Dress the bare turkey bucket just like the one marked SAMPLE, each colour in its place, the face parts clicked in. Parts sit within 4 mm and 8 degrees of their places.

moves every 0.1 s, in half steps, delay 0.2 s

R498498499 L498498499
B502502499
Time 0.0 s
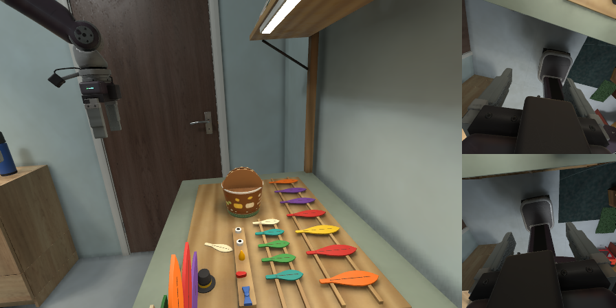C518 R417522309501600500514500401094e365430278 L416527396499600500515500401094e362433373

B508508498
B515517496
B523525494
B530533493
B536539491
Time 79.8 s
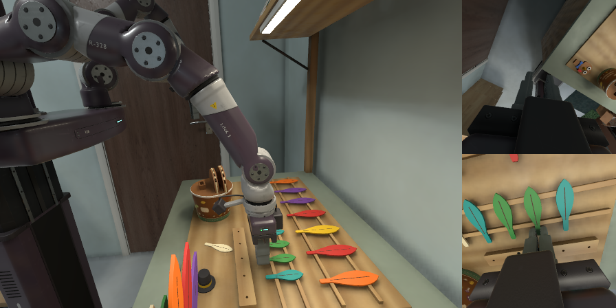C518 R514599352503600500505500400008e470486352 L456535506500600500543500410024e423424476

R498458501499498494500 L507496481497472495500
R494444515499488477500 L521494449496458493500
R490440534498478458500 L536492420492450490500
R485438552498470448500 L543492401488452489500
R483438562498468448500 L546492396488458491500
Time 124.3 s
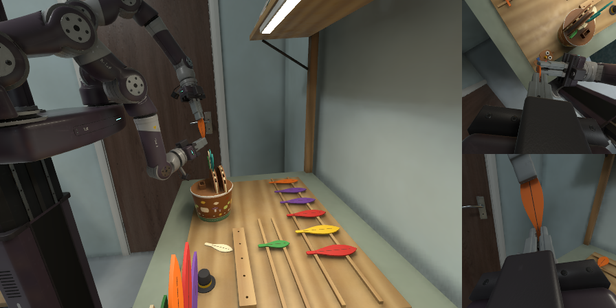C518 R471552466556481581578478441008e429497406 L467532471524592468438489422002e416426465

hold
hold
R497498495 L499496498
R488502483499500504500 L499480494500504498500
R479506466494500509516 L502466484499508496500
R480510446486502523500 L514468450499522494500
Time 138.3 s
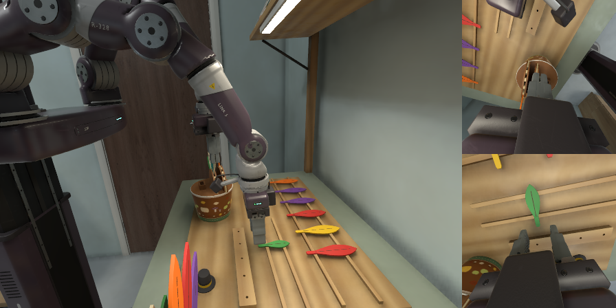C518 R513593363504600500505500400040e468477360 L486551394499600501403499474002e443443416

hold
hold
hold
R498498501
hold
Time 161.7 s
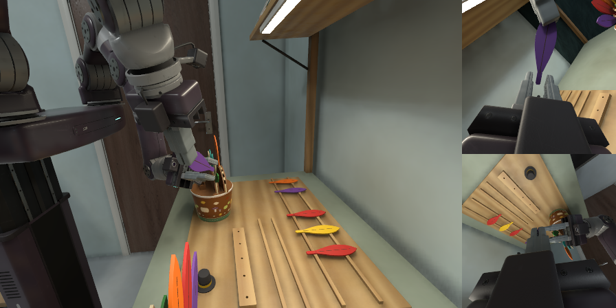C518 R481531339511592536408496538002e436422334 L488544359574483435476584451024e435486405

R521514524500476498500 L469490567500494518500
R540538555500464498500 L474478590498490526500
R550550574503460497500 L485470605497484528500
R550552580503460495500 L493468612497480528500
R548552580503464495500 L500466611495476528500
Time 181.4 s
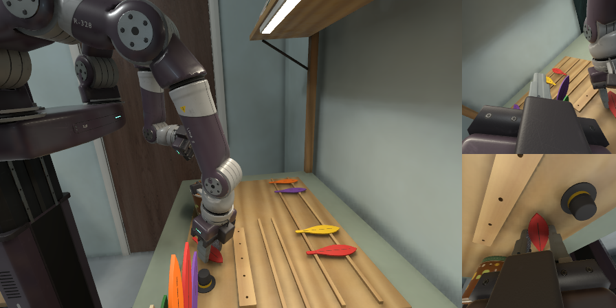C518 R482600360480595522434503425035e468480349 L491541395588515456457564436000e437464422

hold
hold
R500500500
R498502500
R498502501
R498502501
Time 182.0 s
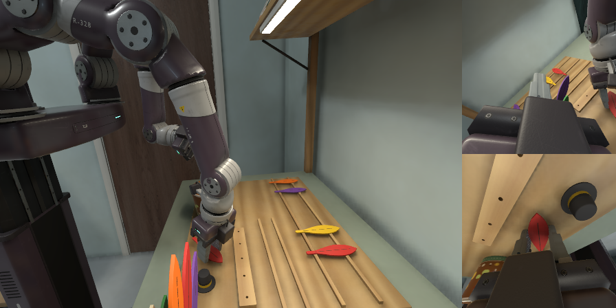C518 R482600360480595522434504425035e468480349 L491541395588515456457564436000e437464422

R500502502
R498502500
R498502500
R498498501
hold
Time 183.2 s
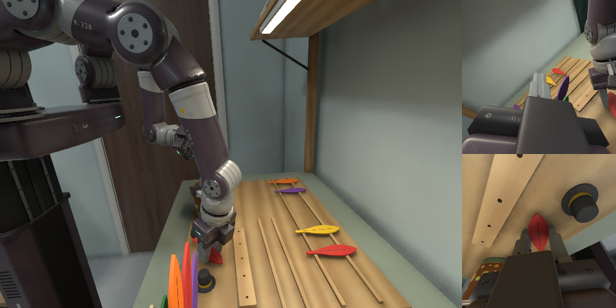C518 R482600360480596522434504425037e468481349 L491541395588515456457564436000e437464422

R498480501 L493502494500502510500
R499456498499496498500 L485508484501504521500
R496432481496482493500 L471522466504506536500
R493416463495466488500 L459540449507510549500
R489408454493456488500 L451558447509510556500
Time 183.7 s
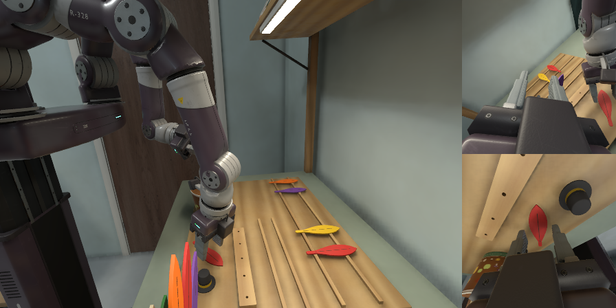C518 R482594359481596521436504423047e467476349 L489543392585525454449559438040e436461421

R491404453492452490477 L448572452512506561500
R491402454491458494500 L451580463516500562500
R492402455493470496500 L457582475519496558500
R492404455494478499500 L463584485521492557500
R490406456494482501500 L467586490523488557500
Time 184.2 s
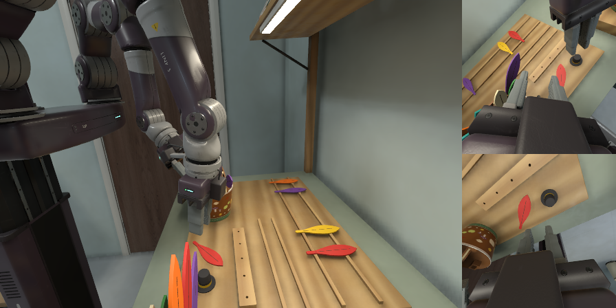C518 R480570347486599509469504405024e460452346 L478561380559568457423532444040e433453413

R493426463494486501500 L471584491526486554500
R494446474496488501500 L476580490528484552500
R495470486 L481574485529484550500
L486568482530484544500
L489554487523488532500
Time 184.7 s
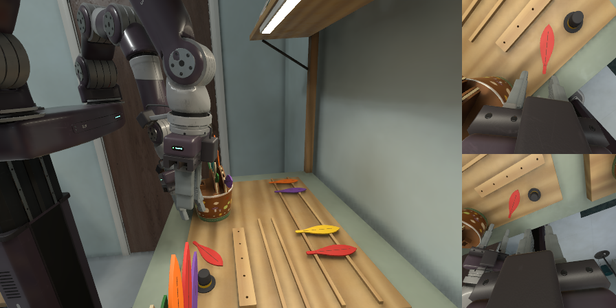C518 R479550337487599503482500402024e450435343 L471584376522596482422506438040e438462404

L493540494514492518500
L496522499
hold
L497498503498500500500
hold
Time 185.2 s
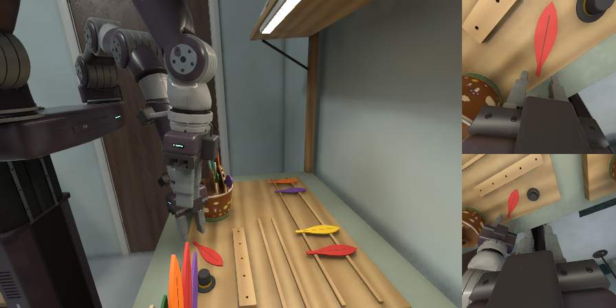C518 R479550337486599503483500402024e450434343 L470595374503600498426500432040e443477397

hold
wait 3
R497498503
hold
hold
hold
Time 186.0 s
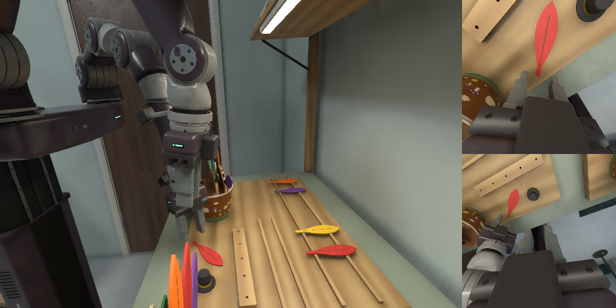C518 R479550337486599503483500402024e450435343 L469595374503600497426500432040e443477398

L500510498
L502522499
L502520500
L500512500500498500500
L498510501
L498508501
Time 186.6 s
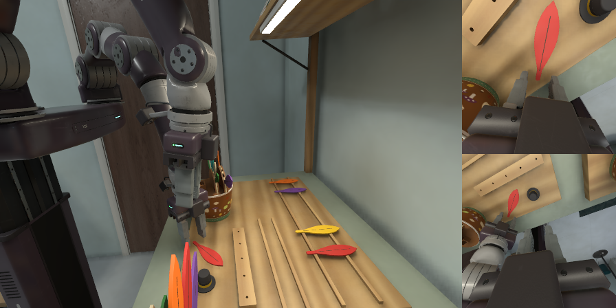C518 R479550337486599503483500402024e450435343 L470599373502600497426500432040e443480397

hold
hold
hold
L498500501500500500490
hold
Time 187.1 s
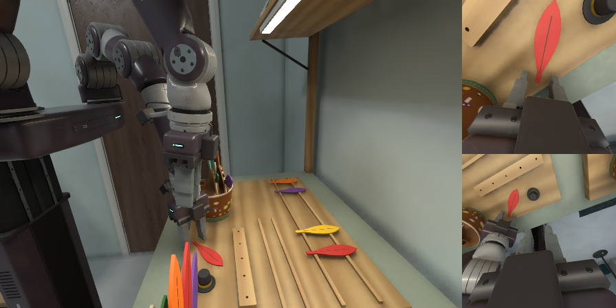C518 R479550337486599503483500402024e450435343 L470601373502600498427500432040e443482397

L500502502
L500502502
L498502501
hold
L498502501
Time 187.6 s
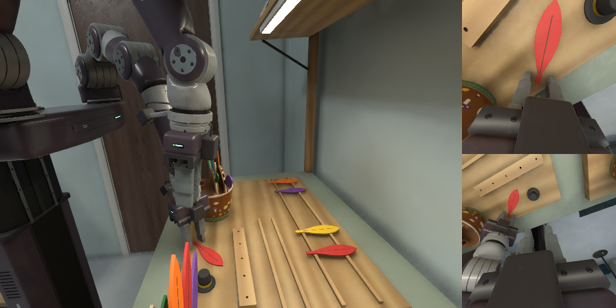C518 R479550337486599503483500402024e450435343 L470601373502600498427500432030e443483397

L498504501
L498498501
hold
hold
hold
hold
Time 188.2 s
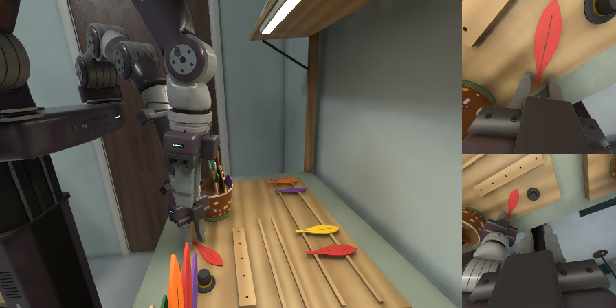C518 R479550337486599503483500402024e450435343 L470601373502600498427500432030e443483397

hold
L500498502500500500470
hold
hold
hold
R497498503500506500500 L498490500498502500500
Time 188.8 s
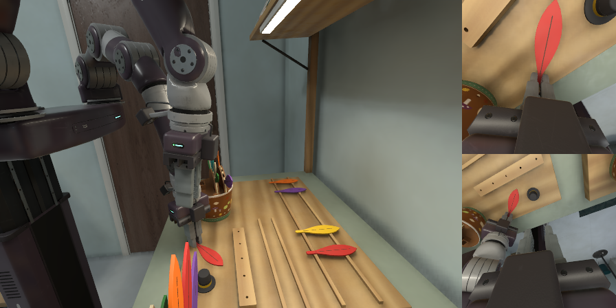C518 R479550337486599503483500402024e450435343 L470601373502600498427500432008e443483397

R497496505499518498500 L498470501497502497500
R498490510499534496500 L502448507493504488500
R495482519499550494500 L514428518480510471500
R493474527502560492500 L521422526471516458500
R493468535504566493500 L522430526469520449500
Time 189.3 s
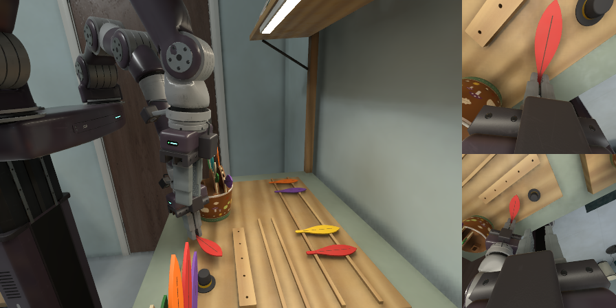C518 R479549338488599505465500406024e449433343 L471594374509599492425502434008e443477398

R493466537505566495500 L521442522473520444500
R494464540507566498500 L519452515475520442500
R496462540511566498500 L515458508477520441500
R494462542512564501500 L513456505478518439500
R494462542514564503500 L513448507480516438500
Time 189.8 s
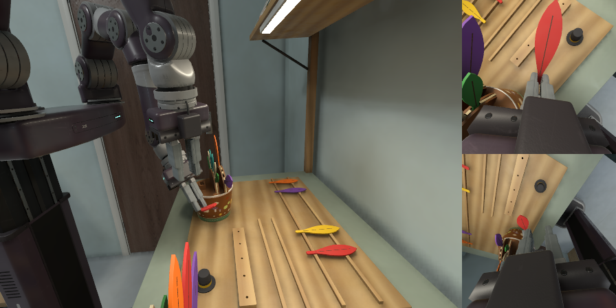C518 R478540348499599513418506444024e441426346 L476578378548579463419523446008e438463408

R493462544515564506500 L514438510483512436500
R493460544517564506500 L519426517485508435500
R494462542517564508500 L525410523486502433500
R495466538518562511500 L524412527489498437500
R496470534519560513500 L518436521491498451500
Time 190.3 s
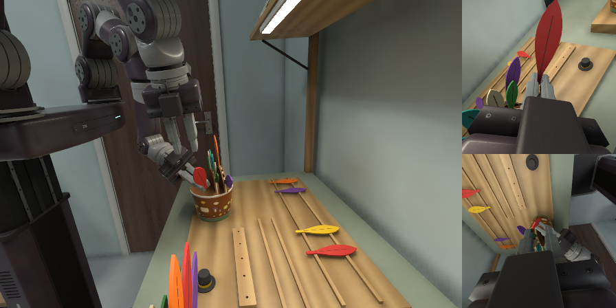C518 R477531359507597524400506502024e433419348 L481561381576536446436557449008e436471412

R495474528519556515500 L511462513494498466500
R496482517516544512500 L504484507
R496490507511530507500
R497496503503514503500
hold
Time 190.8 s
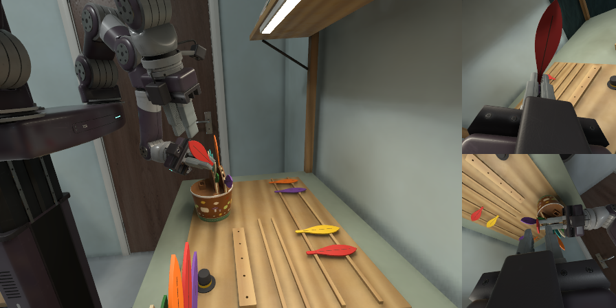C518 R476525365511593534413492549024e428415349 L485549385583507445457571444008e436476416

hold
hold
hold
L498498500
R496498499
L500498500
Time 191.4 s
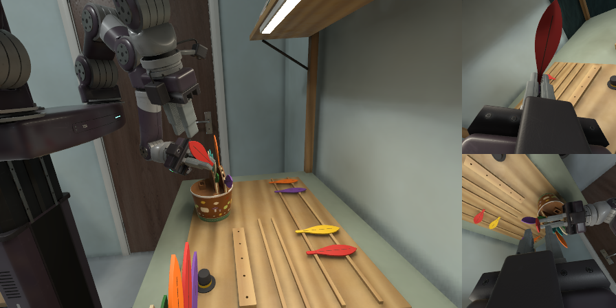C518 R476524365511593535415491552024e428415349 L485549385584508446457571444008e436477416

hold
hold
hold
R499508504
R502518507
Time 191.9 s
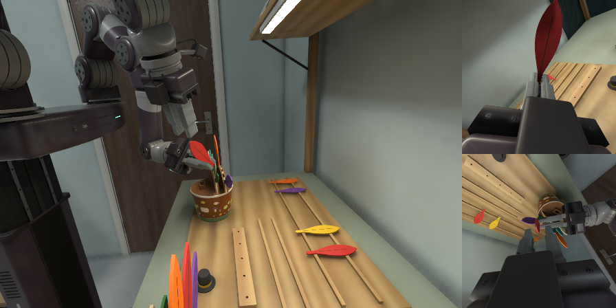C518 R476524365511593535415491552024e428415349 L485549384584508446457571444008e436477416

R506528510502500500500
R508532510
R504530507
R502522507500502500500
R501510504
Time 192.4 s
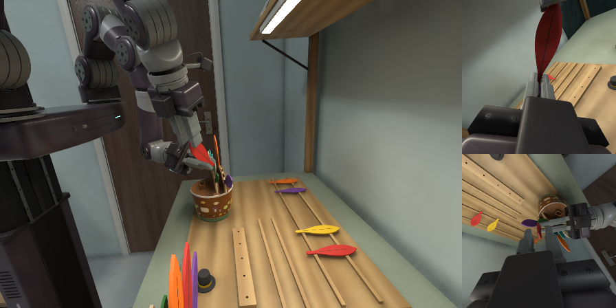C518 R478531367510593535415490552024e433419349 L485549384584508446457571444008e436477416

R500502502500500500476
hold
hold
L498498501499500498500
L498498501499500498516
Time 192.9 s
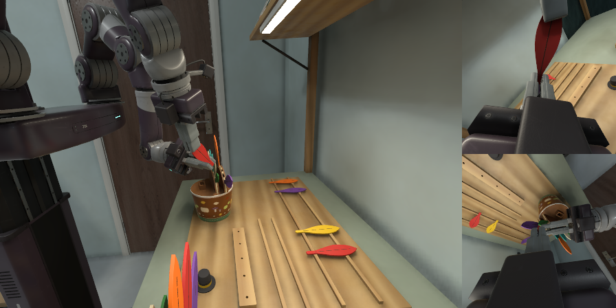C518 R478534367510593535415489552002e436421349 L485549384584508446457571444008e436476416

hold
R498498501
L498498501
R498498500 L495498503500500500500
R498494489499496498500 L485496513501498504500
R502490482495488497500 L477488525500496508516
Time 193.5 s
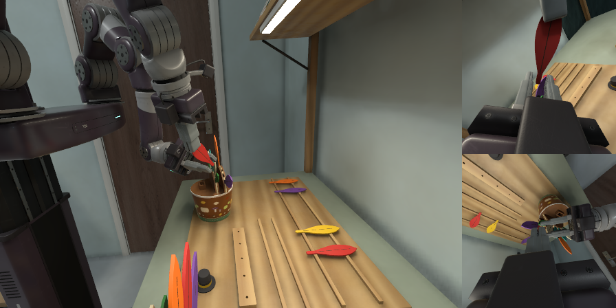C518 R478534367510593535415489552002e436421349 L485549384584507446458571444024e436477416

R523494506493470496500 L497472547499490520500
R550502539491454494500 L525456566498480533500
R562500565491450494500 L549454578495472536500
R562490577493448494500 L561458581495470536500
R556490575495446495500 L566468582495468536500
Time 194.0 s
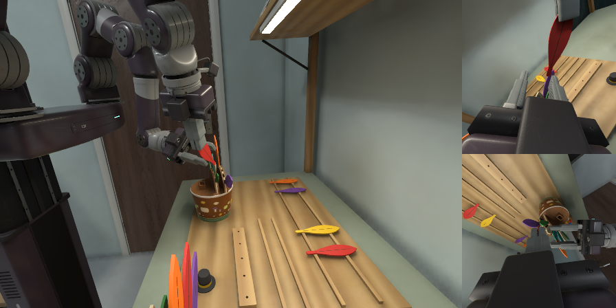C518 R484533368506594533406494534002e440423351 L485544393586519452452565440040e436464421

R547502561496446493500 L567478580493466537500
R527534523498452493500 L569494581491466537500
R509564490497462495500 L569510581491466539500
R497564489499476496500 L567526578491466539500
R493546504499488498500 L564540575489466536500
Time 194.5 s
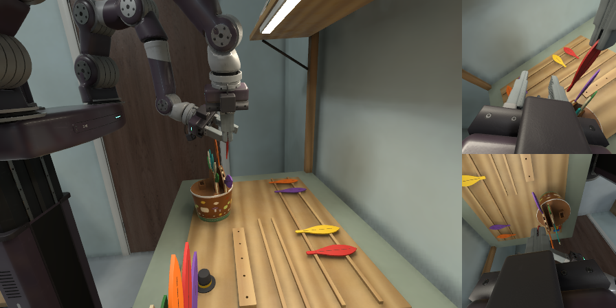C518 R498535384495596527401499487002e451432361 L502538415585546475453544423040e437444433

R491520510 L555552571490468534500
R494506507500498500500 L549562570490468534500
R496498501 L544570564490470533500
R498498500500500500500 L541578559490472531500
R499498498 L536582556491472529500
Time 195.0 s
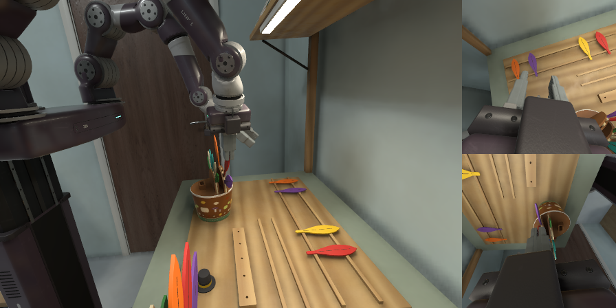C518 R497546384494596525403500475002e455438362 L519550434570571492467522408040e447447441

L530580553492474525500
L519560540494482517500
L510538525497490512500
Re500502500 L506526518498492508500e525522508
Re500504500 L505522514496492507500e531516508
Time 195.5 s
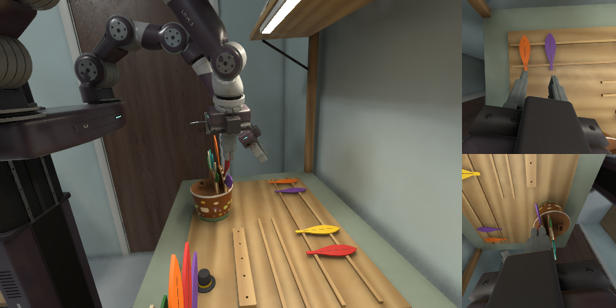C518 R497546383494596525403500475002e455438362 L529570447552585500485509402040e458464447

L507524514496492507500
L509524515496494507500
L506524516499494506500
L502526517498494508500
L503526515496492507500
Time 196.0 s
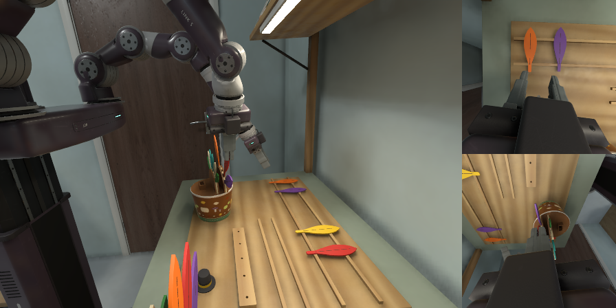C518 R497546383494596525403500475002e455438362 L531578451546589502492506401040e464469449

L505526512496492507500
L507526512496492507500
L505526512496492507500
L505526512496494507500e518530509
L508532510496494509500
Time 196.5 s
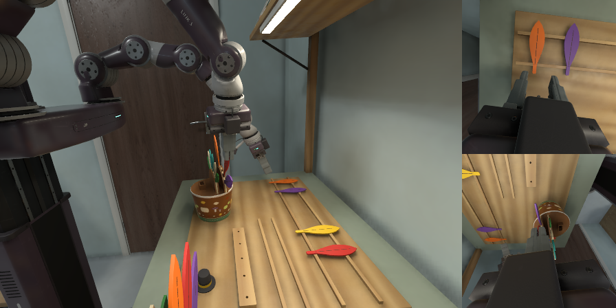C518 R497546383494597525403500475002e455438362 L533585455539592502498503400040e466478451

L506540508495492511500
L507524504
hold
hold
hold
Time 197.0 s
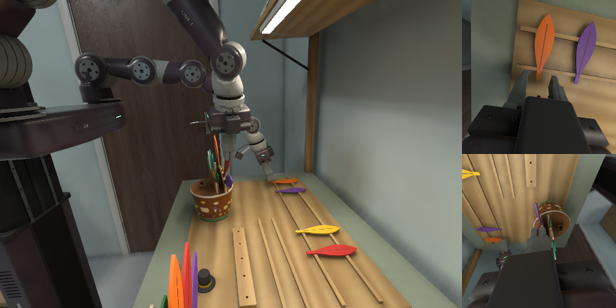C518 R497546383494596525403500475002e454438362 L535594457531595501504499400040e468490453

hold
hold
hold
hold
R498498500 L496496499
hold
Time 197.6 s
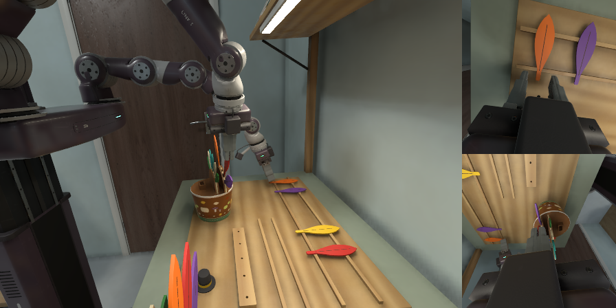C518 R497546383494596525403500475002e454438362 L535594457531595501504499400040e468490453

hold
hold
R498498500500500500509 L498498500
R495500503499500498500 L498500500502498500500
R492502506 L496500501
R492504506 L496502501
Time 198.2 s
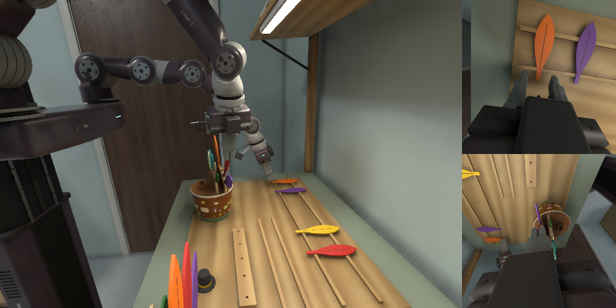C518 R497546383493596525403500475002e454438362 L535594457531595501504499400040e468489453

R495504505 L500504500
R497502503 L500504498
R500500502 L500504498
R500498500 L500504500
R500500500 L500504500
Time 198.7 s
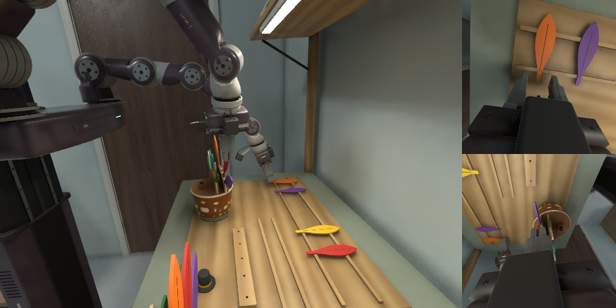C518 R497547385494597525403501475003e454438363 L535595457531595502505500400040e468491452

R497502503 L500504500
R497504505 L500506500
R495506505 L500504500
R495506505 L500504500
R495508505 L500504498
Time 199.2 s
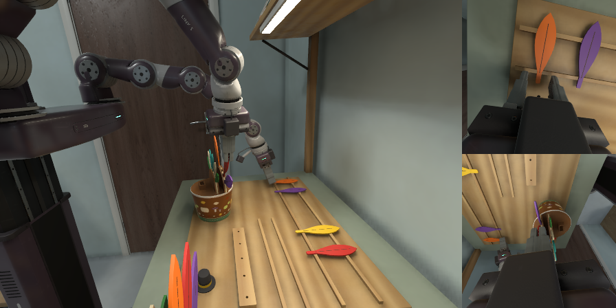C518 R497547386494597525403501475003e455439363 L536597457531595502505500400040e468494452

R497506505 L500504498
R497506505 L500504500
R497504505 L500504500
R495504503 L498504500
R496502501
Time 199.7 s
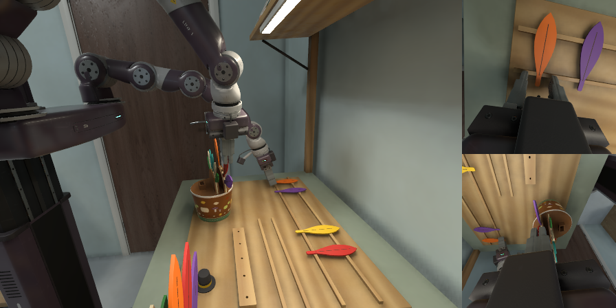C518 R496550387494597525403501475003e455440365 L537599457531595502505500400040e467498452

hold
R498498500
hold
L498498500
hold
hold
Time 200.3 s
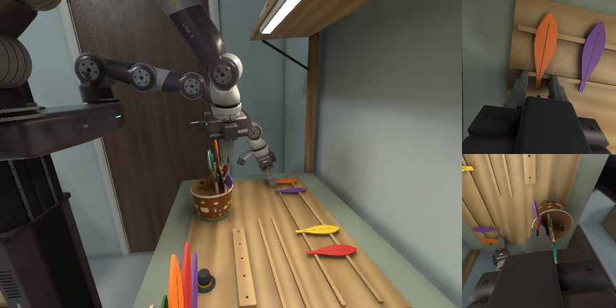C518 R496550388494597525403501475003e455441365 L537600457531595502505500400040e467499452

R498498500500500500510 L496498499500500500460
R498498500500500500507
hold
hold
R499490498 L498488500
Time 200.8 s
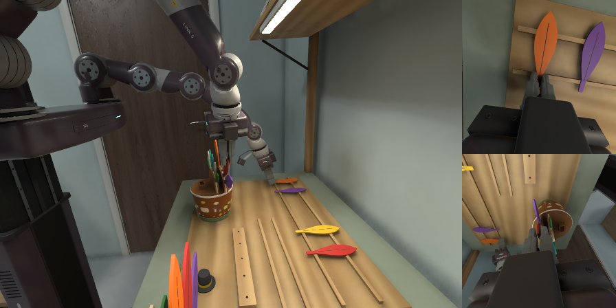C518 R496550388494597525403501475009e455441365 L537600457531595502505500400008e467499452

R499472494 L498468500500500500500
R498452481502504500515 L494442490502504492500
R490436465506514501500 L484420471506512483500
R485436453509522504500 L476414457507518479500
R482450448509524504500 L476426457504516483500
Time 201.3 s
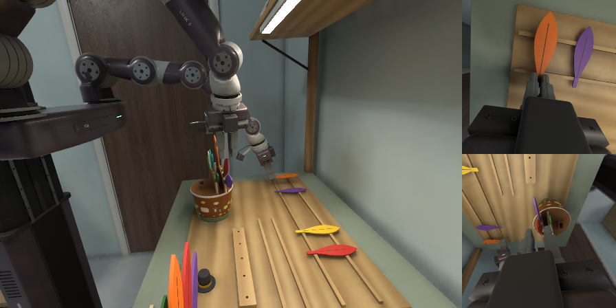C518 R496543385495596526403501477024e453437363 L537592456535594502503501400008e468490452

R483466451509522504500 L480440462503514486500
R483470453507524504500 L482444465503514486500
R477466441509530506500 L477432459504516483500
R471460427511536507500 L467416451505518479500
R466456420513538505500 L460408445506520477500
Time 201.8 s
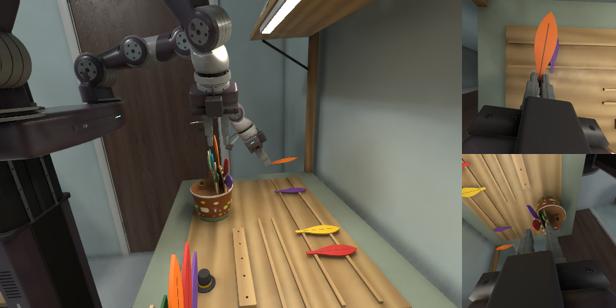C518 R492532372499594535400499500024e446428353 L531574446550587500489506401008e467466446

R465458417513540505500 L458408443507522473500
R466460420513542507500 L457414442507524471500
R471464425515540508500 L452420443508526467500
R479472443513534505500 L447426438509528463500
R484482463509524504500 L442434432508530459500
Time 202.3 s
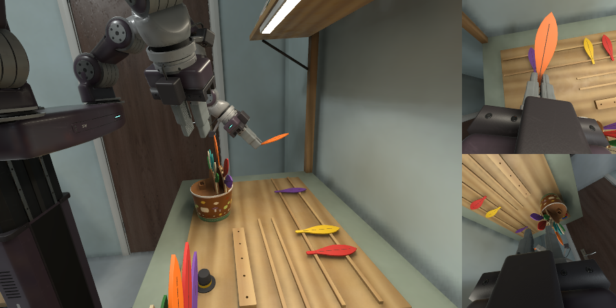C518 R483521350509589545407492535024e434420340 L520550431569572493472517405008e458445439

R490490483505512503500 L438448423507534454500
R495496497501504502500 L438464415507536454500
R500500502 L440482407505536454500
L446496402503534455500
L449506397502534459500
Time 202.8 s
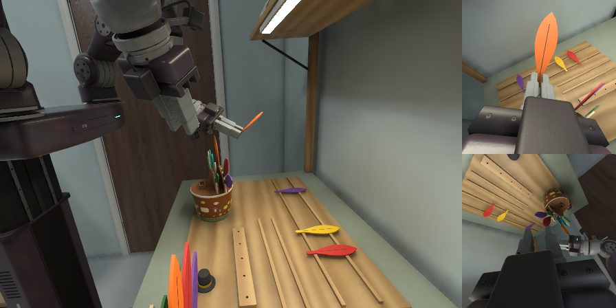C518 R480518343514586549414486548024e429418335 L505536411587543474457538418008e452441428

L452514394499534461500
L456518393498532465500
L463520392498530467500
L466520393495528468500
L469520400495524470500
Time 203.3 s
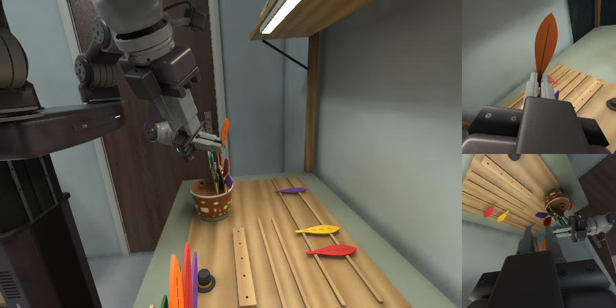C518 R481518343514586549413486548024e429418335 L493539383585513449451555432008e452462409

L474516420494520474500
L483510444495514478500
L490504473497506487500
hold
hold
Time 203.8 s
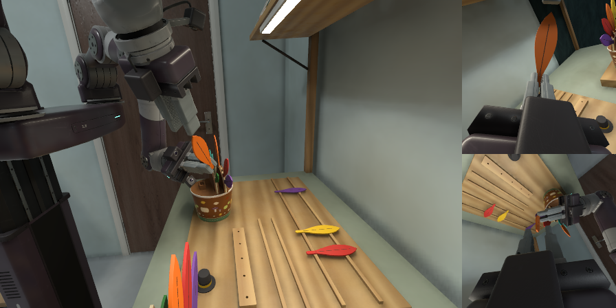C518 R481518343514586549413486548024e429418335 L487543362576491436454563437008e447480397

L498500501
hold
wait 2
R497498503 L500500502
hold
hold
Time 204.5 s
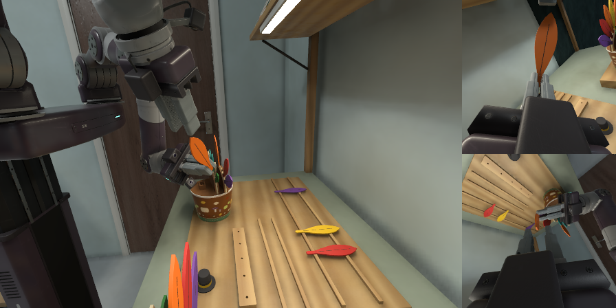C518 R481518343514586549413486548024e429418335 L487543362576490436455563437008e446481396

hold
R499506506
R502516509
R505526512
R507532514
R505528514502500500500
